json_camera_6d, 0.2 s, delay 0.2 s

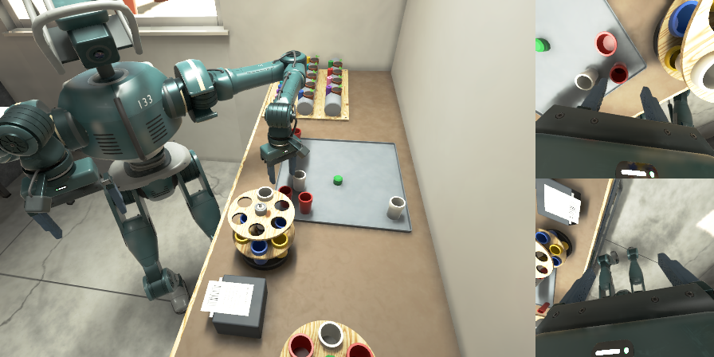R -349 79 593, 6 72 69, -88 36 -30, 110. L 44 -10 918, 7 73 68, -87 38 -32, 59. Base. Camera 777, -6 -72 -69
{"right": {"position": [-0.349, 0.079, 0.593], "rotation": [0.463, 0.589, -0.662, -0.884, 0.361, -0.296], "gripper": 0.110}, "left": {"position": [0.044, -0.010, 0.918], "rotation": [0.491, 0.566, -0.663, -0.869, 0.378, -0.320], "gripper": 0.059}, "base": [0.000, 0.000, 0.000]}

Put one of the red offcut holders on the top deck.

{"right": {"position": [-0.349, 0.079, 0.593], "rotation": [0.463, 0.589, -0.662, -0.884, 0.361, -0.297], "gripper": 0.110}, "left": {"position": [0.054, 0.011, 0.957], "rotation": [0.527, 0.568, -0.632, -0.848, 0.401, -0.347], "gripper": 0.059}, "base": [0.000, 0.000, 0.000]}
